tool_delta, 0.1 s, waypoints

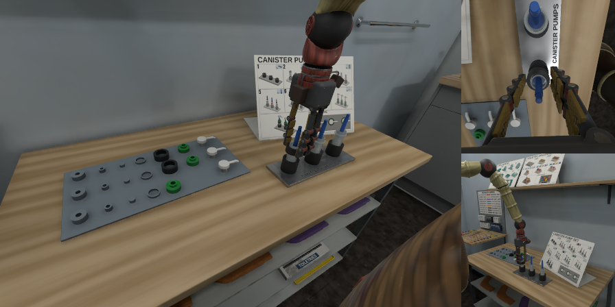R 197 298 485, 0 100 0, 49 0 -87, 49. Base. Camera 397, 3 57 82, 100 -6 0

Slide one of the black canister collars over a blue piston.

R500500499500499500510 B500500500
